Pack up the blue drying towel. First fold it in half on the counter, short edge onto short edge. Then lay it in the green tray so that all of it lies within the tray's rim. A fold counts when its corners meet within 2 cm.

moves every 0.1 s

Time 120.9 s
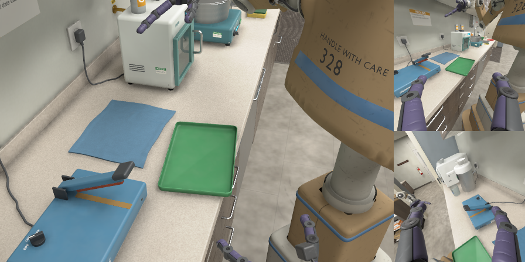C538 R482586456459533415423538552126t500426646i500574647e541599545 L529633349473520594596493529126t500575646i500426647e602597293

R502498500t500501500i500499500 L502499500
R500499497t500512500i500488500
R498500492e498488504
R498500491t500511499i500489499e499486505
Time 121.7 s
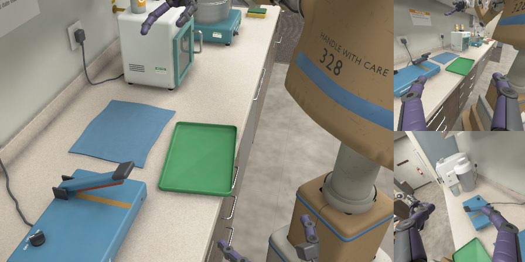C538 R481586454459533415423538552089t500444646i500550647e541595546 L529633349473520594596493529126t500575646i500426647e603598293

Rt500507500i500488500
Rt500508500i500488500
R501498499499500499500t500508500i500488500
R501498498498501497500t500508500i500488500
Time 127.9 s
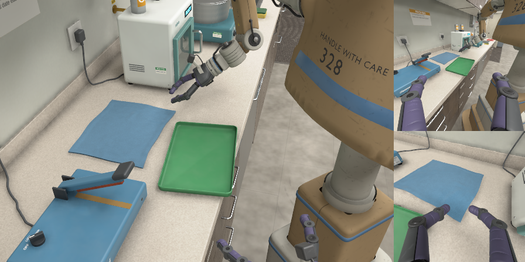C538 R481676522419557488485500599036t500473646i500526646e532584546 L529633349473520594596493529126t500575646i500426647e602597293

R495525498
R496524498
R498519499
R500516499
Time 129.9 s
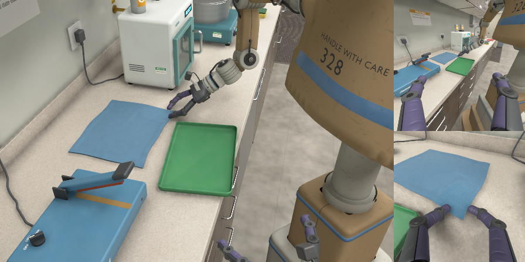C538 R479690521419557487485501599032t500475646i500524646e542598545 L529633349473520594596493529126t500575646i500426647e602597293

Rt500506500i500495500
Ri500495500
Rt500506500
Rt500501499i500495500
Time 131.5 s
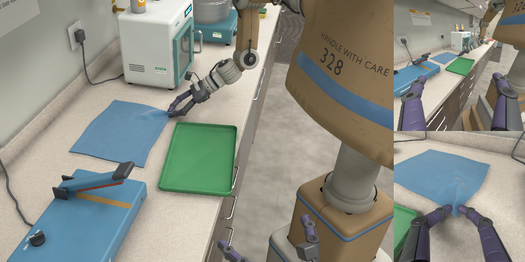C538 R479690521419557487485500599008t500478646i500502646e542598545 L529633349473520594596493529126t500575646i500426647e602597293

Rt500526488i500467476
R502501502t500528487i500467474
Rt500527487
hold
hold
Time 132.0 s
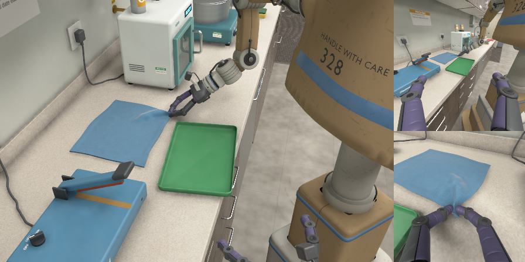C538 R479690521419557487485500599001t500481645i500499644e542598545 L529633349473520594596493529126t500575646i500426647e602597293

R496490497
R489479492
R480473485
R475474480
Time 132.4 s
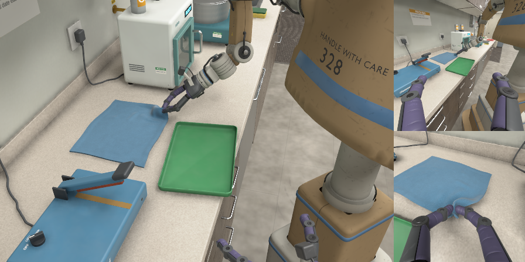C538 R472682517419558488485500599001t500481645i500499644e536592545 L528633349473520594596493529126t500575646i500426647e602597293

R471479476
R469485475
R468488473
R469490471
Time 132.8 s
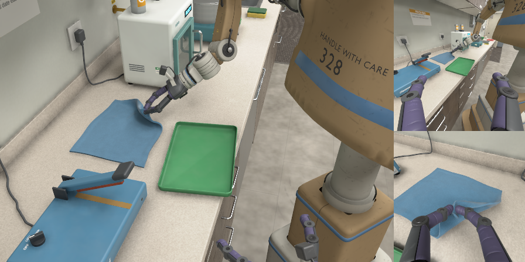C538 R458677506419557488485499599001t500481645i500499644e530590544 L529633349473520594596493529126t500575646i500426647e602597293

R471494469
R474499467
R476502464
R480503463
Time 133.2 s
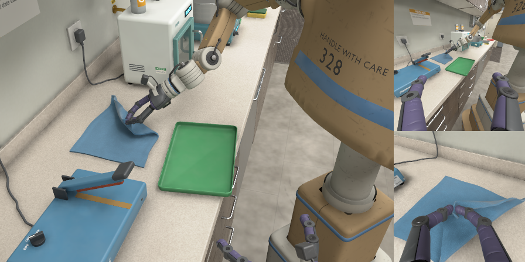C538 R447677491419557488485499599001t500481645i500499644e530601540 L529633349473520594596493529126t500575646i500426647e602597293

R487503461
R497503459
R509504458
R519504461e505526481
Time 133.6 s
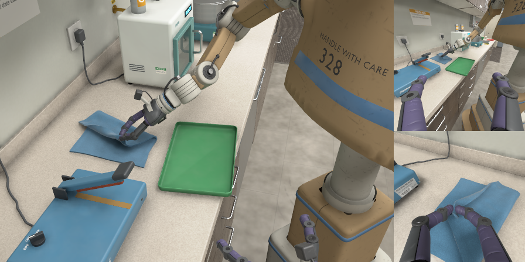C538 R446679474419558488485500599001t500481645i500499644e530615531 L529633349473520594596493529126t500575646i500426647e603597293

R529503467e508523483
R534503471e513523484
R537506475
R537508479
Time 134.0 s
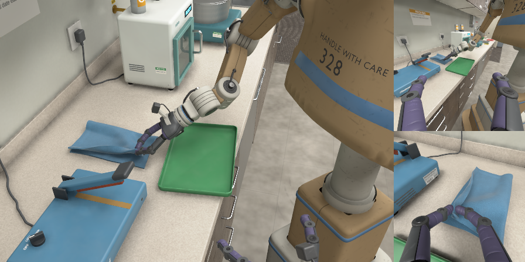C538 R461682462420558487484500599001t500481645i500499644e535624524 L529633349473520594596493529126t500575646i500426647e603598293

R530510486
R521512492500500501500
R512508496
hold
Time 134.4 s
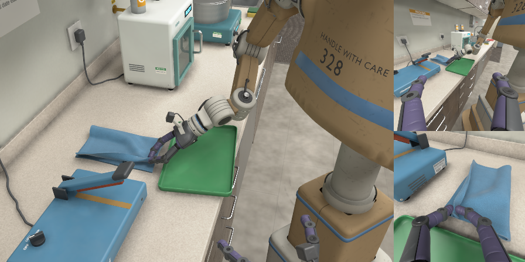C538 R468686459419557487484500599001t500481645i500499644e542630519 L529633349473520594596493529126t500575646i500426647e602598293

hold
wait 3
R501500501
hold
hold
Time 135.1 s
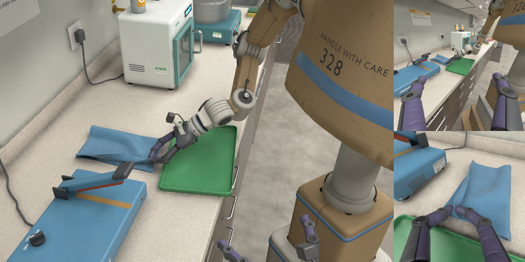C538 R468686459419557487484500599001t500481645i500499644e542630519 L529633349473520594596493529126t500575646i500426647e603598293

hold
Rt500522490i500473480
R500498501t500502498i500501497
Rt500479502i500536504
R501498500t500470502i500546503
Rt500470501i500548501
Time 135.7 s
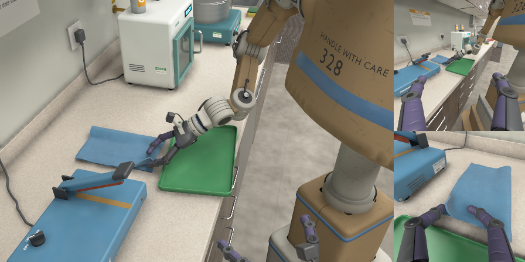C538 R468686459419557487484500599055t500459647i500531648e542630519 L529633349473520594596493529126t500575646i500426647e603598293

Rt500485499i500527498
Rt500496499i500511498
Ri500502500
R501498501t500501500
hold
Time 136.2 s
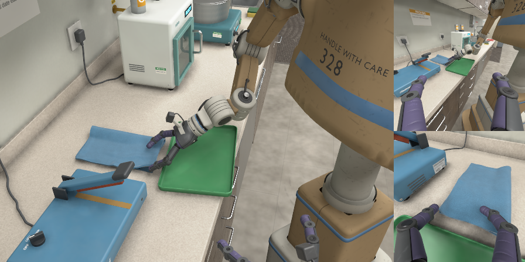C538 R468686459419557487484500599081t500451646i500549646e542630519 L529633349473520594596493529126t500575646i500426647e602598293

R501497501i500499500
hold
R501491500
R500479500
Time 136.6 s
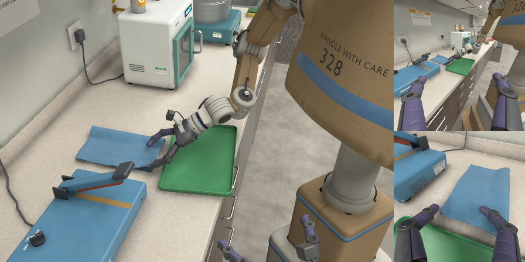C538 R468683459419557487484500599080t500451646i500548646e542630519 L529633349473520594596493529126t500575646i500426647e602598293

R495469504500504500500e493497501
R488466511500510500500e492503492
R483469514500514500500
R481475516500516500500e500518470
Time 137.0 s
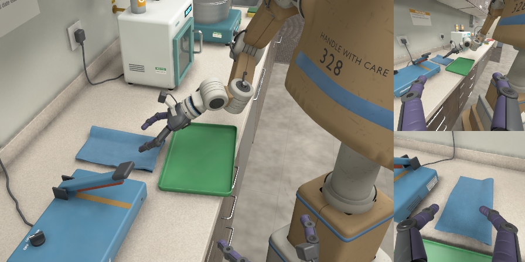C538 R462670464418558499499500600080t500451646i500548646e539630517 L529633349473520594596493529126t500575646i500426647e602598293

R482481515500515501500e505521464
R487487512500512501500e507518466
R493492508500508500500e505512474
R497496504
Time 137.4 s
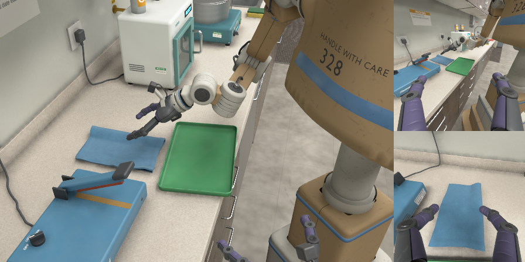C538 R457666468419558511513501599080t500451646i500548646e542637506 L529633349473520594596493529126t500575646i500426647e603597293

hold
hold
hold
R493509504t500497500i500503500e504501501
R484520507e504499506
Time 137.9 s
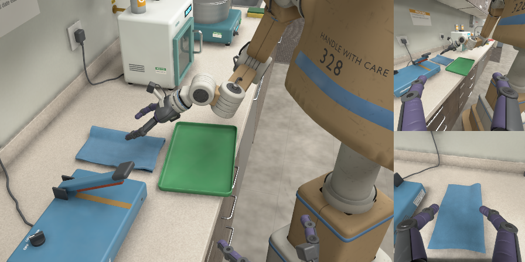C538 R455667469419557511514500599081t500451646i500548646e542638505 L529633349473520594596493529126t500575646i500426647e603598293

R477529510
R475532511i500501500
R481529509
R489523506
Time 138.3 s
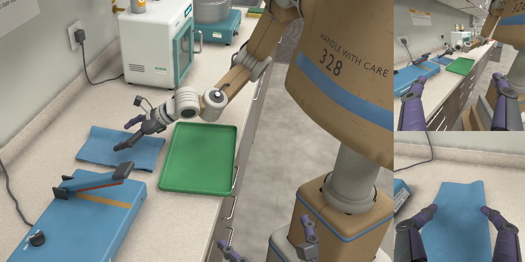C538 R445680473419557512514500599085t500449646i500551646e542637507 L529633349473520594596493529126t500575646i500426647e603598293

R495520503
R499518501500499500500
R500514501500497500500
R500508501500493500500
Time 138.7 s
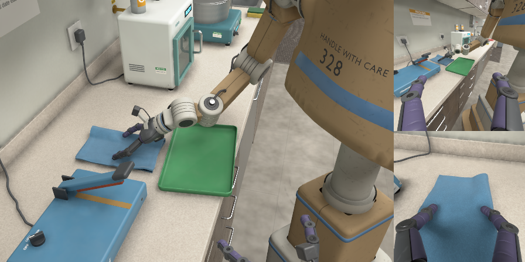C538 R444688473419557510513500599085t500449646i500551646e542638505 L529633349473520594596493529126t500575646i500426647e603598293

R499504501500488500500e498490520
R499501501500484500500
R499501501500481500500
R498501502500480499500
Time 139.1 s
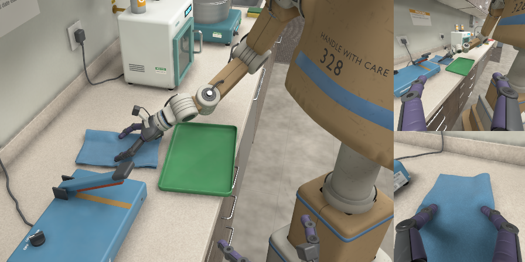C538 R443689473418557494492499600086t500449646i500551646e541633515 L529633349473520594596493529126t500575646i500426647e603598293

R498501502500480499500t500500501
R499501501500481499500
R499501501500480499500
R499500501500481499500
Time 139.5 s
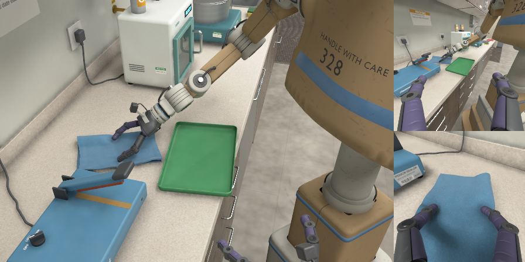C538 R441689473423557471465500594085t500449647i500551646e537625524 L529633349473520594596493529126t500575646i500426647e602597293

R499493501500484499500i500500501
R501486501500489499500
R507478501500495500500e496482516
R516473499500500500500
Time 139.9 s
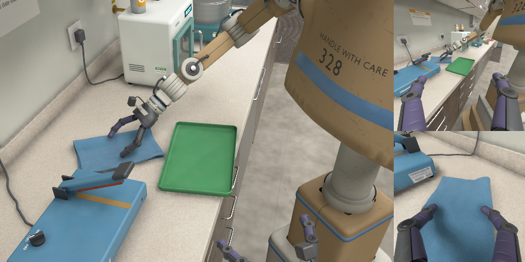C538 R442684473429558460451500587086t500449647i500551647e534618530 L528633349473520594596493529126t500575646i500426647e602598293

R532475497500504500500t500500499i500500499
R544480497500506501500
R550483497500508501500
R548485497500508501500
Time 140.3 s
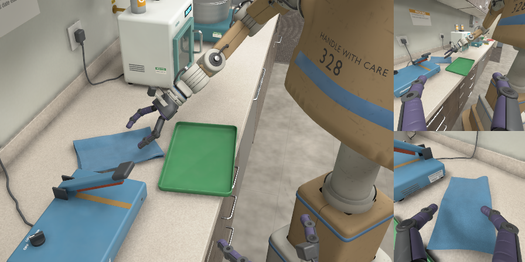C538 R459675472426558465458500591086t500449646i500551646e545614537 L529633349473520594596493529126t500575646i500426647e603598293

R539488498500506500500
R528491499500505500500
R515495499e511503499
hold
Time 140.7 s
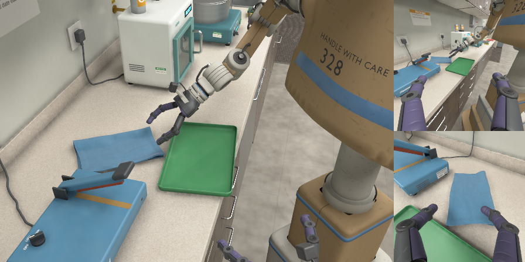C538 R471672471424558471464500593086t500449646i500551646e555614538 L529633349473520594596493529126t500575646i500426647e602598293

hold
hold
R499506499t500506500i500493500
R497513498500501499500t500512500i500487500
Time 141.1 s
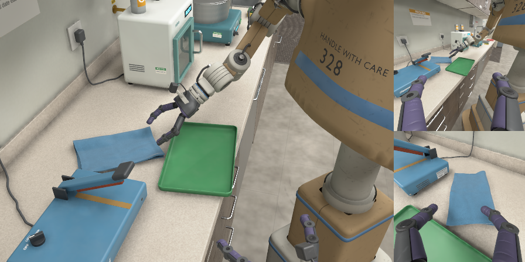C538 R470673471424558471464500593084t500450646i500550646e555615537 L529633349473520594596493529126t500575646i500426647e602598293

R496516498i500487500
R496517498501500498500t500508500i500487500
R497515499i500495500
R498514499t500504500i500495500
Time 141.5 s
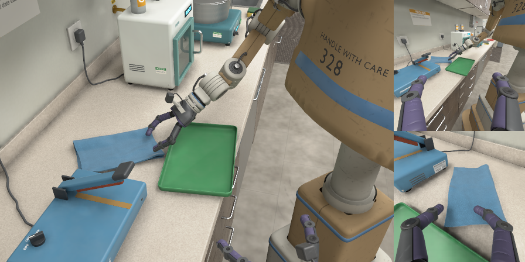C538 R468681470425560472465500594058t500461646i500536646e554620534 L529633349473520594596493529126t500575646i500426647e602598293

R499510500500501499500t500504500
R500507500t500501500i500499500
R500506500t500506500i500491499
R500506499t500502500i500499500
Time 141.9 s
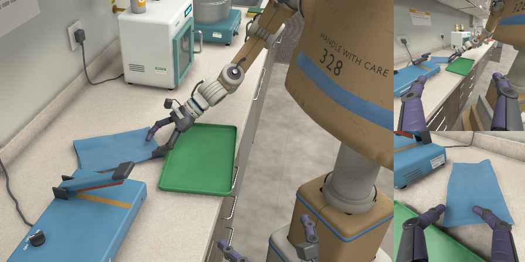C538 R467685470425560472466500594052t500465646i500533646e554622531 L529633349473520594596493529126t500575646i500426647e602598293

R501507500t500506499i500492499
R501506500t500499500i500503501
R501506500
R501505500
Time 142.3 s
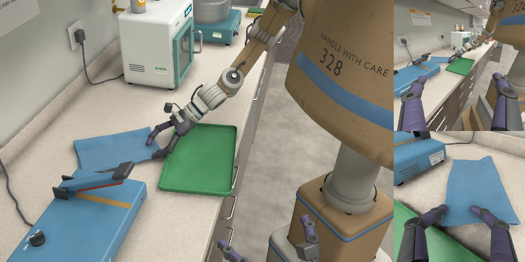C538 R467688470425560472465500594047t500467646i500530646e554624530 L529633349473520594596493529126t500575646i500426647e602598293

R501503501
Ri500503500
hold
Ri500504500
Rt500505500i500497500
hold
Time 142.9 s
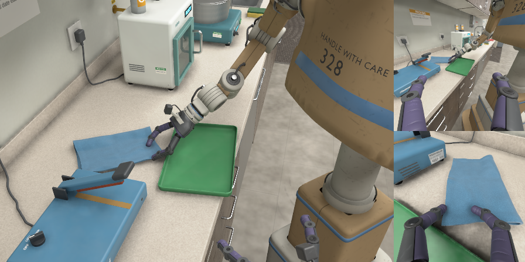C538 R467689470425560472466500594045t500469646i500531646e554624529 L529633349473520594596493529126t500575646i500426647e602598293

Ri500496500
Rt500505500i500496500
hold
Rt500505500i500496500
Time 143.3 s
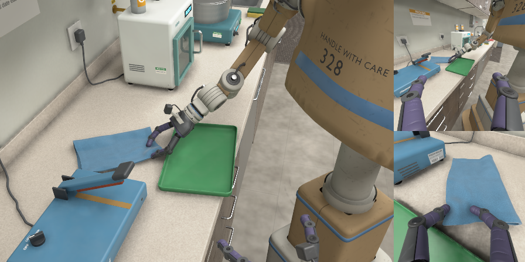C538 R467689470425560473466500594037t500475646i500528646e554624529 L529633349473520594596493529126t500575646i500426647e602598293

Rt500504500i500501500
Rt500504500
Rt500504500
Rt500504500i500501501
Rt500504500
Rt500504500
Rt500505500
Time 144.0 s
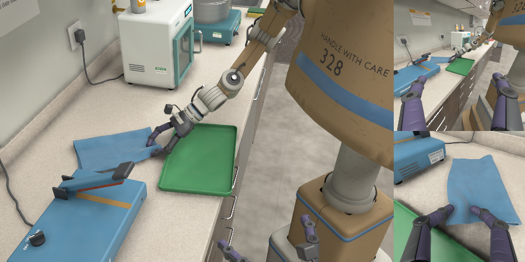C538 R467689470425560473466500594030t500482646i500529646e554624529 L529633349473520594596493529126t500575646i500426647e602598293

Rt500505500i500501500
Rt500505500
Rt500505500
Rt500505500
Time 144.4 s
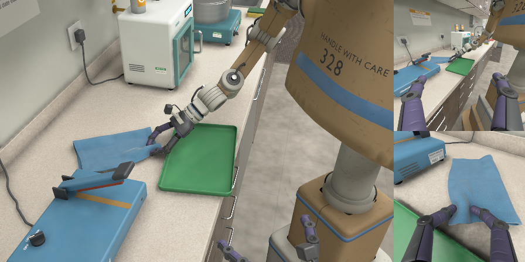C538 R467689470425560473466500594025t500488646i500529646e554624529 L529633349473520594596493529126t500575646i500426647e602598293

Rt500505500
Rt500505500
Rt500505500
Rt500505500
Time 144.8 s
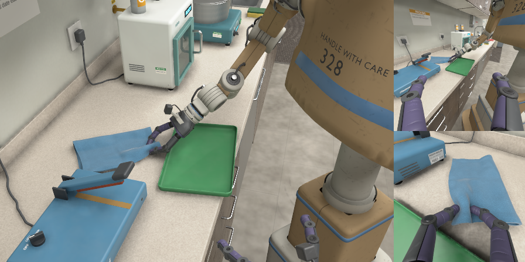C538 R467689470425560472466500594019t500493646i500529646e554624529 L529633349473520594596493529126t500575646i500426647e602598293

Rt500505500
Rt500505498i500494499
Rt500514492i500477493
Rt500523485i500462485
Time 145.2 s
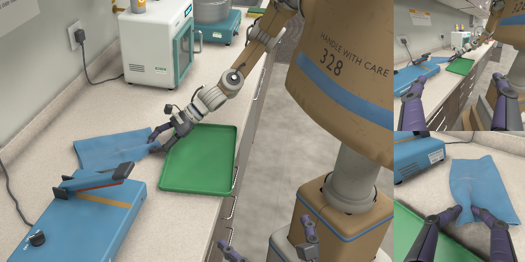C538 R467689470425560473466500594009t500499645i500525645e554624529 L529633349473520594596493529126t500575646i500426647e602598293

Rt500524483i500461481
R502500500i500463482
Ri500463482
Rt500523485
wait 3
Rt500523484
hold
hold
R504489500500500501500
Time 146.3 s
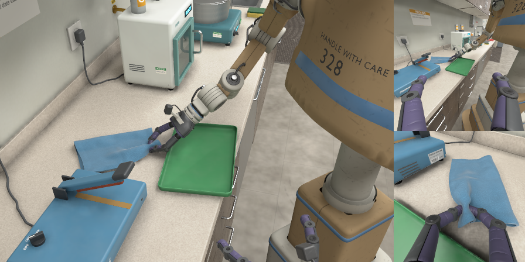C538 R467689470425560473466500594005t500501644i500522645e554624529 L529633349473520594596493529126t500575646i500426647e602598293

R508478499499500502500
R512473499499499502500e503486513
R518475499499496502500e504484515
R525484499499493501500e508483515
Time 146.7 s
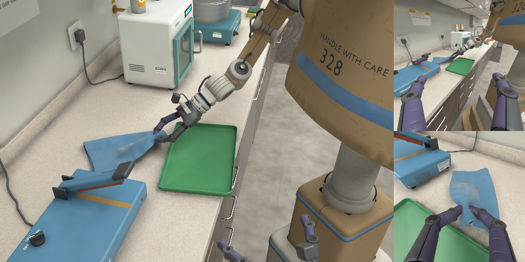C538 R473679469425558469462500593005t500501644i500522645e556619534 L529633349473520594596493529126t500575646i500426647e602598293

R531493498499491501500e510482514
R535497498500489501500
R536500498500489501500
R534502498500490500500
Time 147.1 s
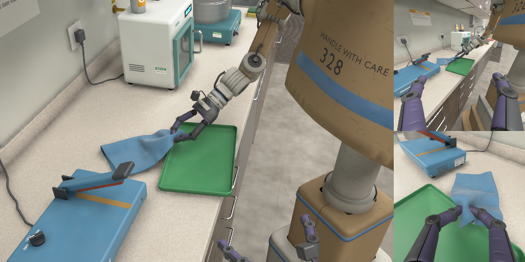C538 R488678468430558458449500586004t500501644i500522645e561611540 L529633349473520594596493529126t500575646i500426647e602597293

R532504497500490500500
R531505498500491500500
R530506498500492500500
R526506498499494500500
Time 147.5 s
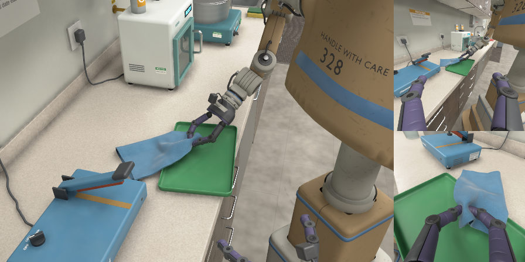C538 R501681467436558450438500579004t500501644i500522645e565607542 L529633349473520594596493529126t500575646i500426647e602597293

R521506498499495500500
R517506499
R516507499500498500500
R515508499
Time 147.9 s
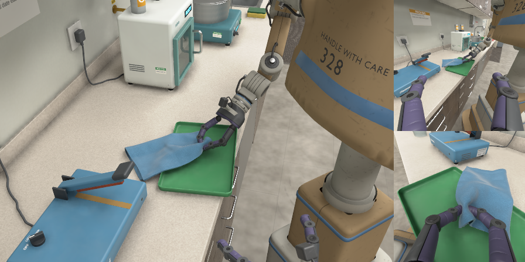C538 R508684466438557447436500576004t500501644i500522645e569607542 L529633349473520594596493529126t500575646i500426647e602597293

R513508499
R508504499
hold
hold
hold
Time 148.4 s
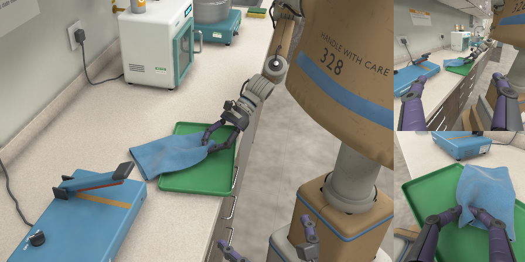C538 R511686466438558447435500576004t500501644i500522645e571608541 L529633349473520594596493529126t500575646i500426647e602597293

Rt500520486i500466484
Rt500502496i500481494
Rt500477502i500502501
Rt500468502i500512502
Rt500469501i500516502
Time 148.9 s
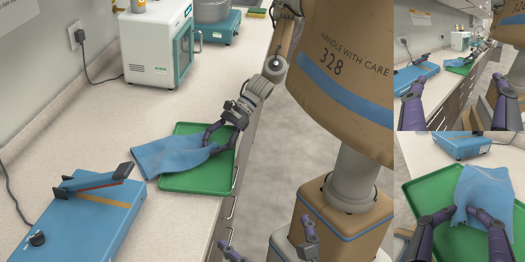C538 R511686466438558447435500576024t500482646i500522645e571608541 L529633349473520594596493529126t500575646i500426647e602597293

hold
Rt500495499i500505500
Rt500501500
Ri500499500
hold
